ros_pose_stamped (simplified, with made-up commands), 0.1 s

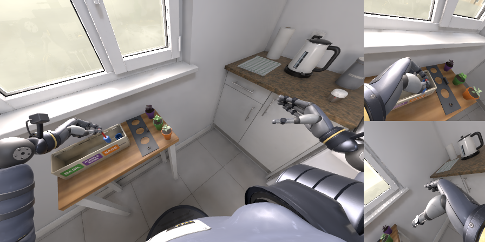R 307 -465 295, 78 56 -26, 61 -76 20, 96, tips 15 -12 123, 21 106 124, 4 106 125, -13 107 122, -28 104 102. L 533 194 192, 16 -70 -70, -98 -22 0, 0, tips 15 -37 124, 17 -53 126, 6 -44 64, -10 -41 57, -22 -41 52. Base. Camera 124 -27 590, 63 -23 -75, -34 -94 0
right_pose: {position: {x: 0.3072, y: -0.4647, z: 0.2948}, orientation: {x: -0.726, y: -0.320, z: -0.596, w: 0.125}}
right_gripper: {position: 0.0960}
right_thumb: {thumb_x: 0.0149, thumb_y: -0.0120, thumb_z: 0.1231}
right_index: {index_x: 0.0211, index_y: 0.1056, index_z: 0.1242}
right_middle: {middle_x: 0.0039, middle_y: 0.1063, middle_z: 0.1253}
right_ring: {ring_x: -0.0126, ring_y: 0.1067, ring_z: 0.1216}
right_little: {little_x: -0.0282, little_y: 0.1043, little_z: 0.1022}
left_pose: {position: {x: 0.5330, y: 0.1943, z: 0.1919}, orientation: {x: 0.721, y: -0.574, z: 0.302, w: 0.244}}
left_gripper: {position: 0.0000}
left_thumb: {thumb_x: 0.0152, thumb_y: -0.0370, thumb_z: 0.1241}
left_index: {index_x: 0.0168, index_y: -0.0534, index_z: 0.1257}
left_middle: {middle_x: 0.0064, middle_y: -0.0442, middle_z: 0.0637}
left_ring: {ring_x: -0.0100, ring_y: -0.0411, ring_z: 0.0568}
left_little: {little_x: -0.0216, little_y: -0.0414, little_z: 0.0516}
base: {forward: 0.0000, left: 0.0000, turn_left: 0.000}

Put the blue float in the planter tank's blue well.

right_pose: {position: {x: 0.3071, y: -0.4647, z: 0.2948}, orientation: {x: -0.725, y: -0.321, z: -0.596, w: 0.125}}
left_pose: {position: {x: 0.5717, y: 0.1768, z: 0.1813}, orientation: {x: 0.713, y: -0.582, z: 0.304, w: 0.246}}
left_thumb: {thumb_x: 0.0162, thumb_y: -0.0482, thumb_z: 0.1201}
left_index: {index_x: 0.0183, index_y: -0.0426, index_z: 0.1214}
left_middle: {middle_x: 0.0064, middle_y: -0.0445, middle_z: 0.0629}
left_ring: {ring_x: -0.0104, ring_y: -0.0424, ring_z: 0.0561}
left_little: {little_x: -0.0211, little_y: -0.0409, little_z: 0.0520}
